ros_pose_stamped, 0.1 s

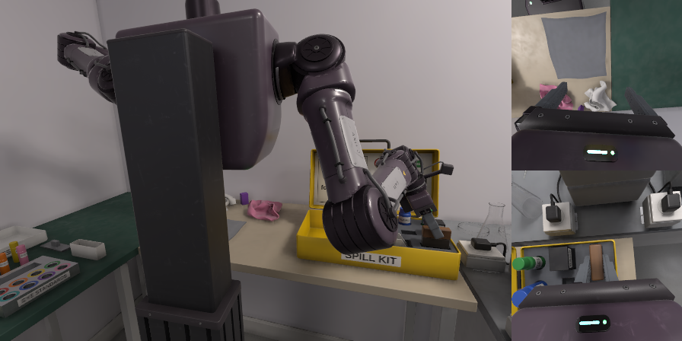R 250 -513 114, -4 -47 -88, -100 8 0, 21. L 419 312 311, 0 0 -100, 26 97 0, 110. Base. Camera -508 -256 450, 94 27 -22, 27 -96 -5
right_pose: {position: {x: 0.2503, y: -0.5135, z: 0.1141}, orientation: {x: 0.658, y: -0.714, z: 0.163, w: 0.177}}
right_gripper: {position: 0.0212}
left_pose: {position: {x: 0.4189, y: 0.3115, z: 0.3114}, orientation: {x: -0.129, y: -0.992, z: 0.000, w: 0.000}}
left_gripper: {position: 0.1100}
base: {forward: 0.0000, left: 0.0000, turn_left: 0.000}

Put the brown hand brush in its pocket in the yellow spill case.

right_pose: {position: {x: 0.2506, y: -0.5146, z: 0.1098}, orientation: {x: 0.658, y: -0.714, z: 0.163, w: 0.177}}
right_gripper: {position: 0.0135}
left_pose: {position: {x: 0.4190, y: 0.3115, z: 0.3114}, orientation: {x: -0.129, y: -0.992, z: 0.000, w: 0.000}}
base: {forward: -0.0001, left: -0.0001, turn_left: 0.000}
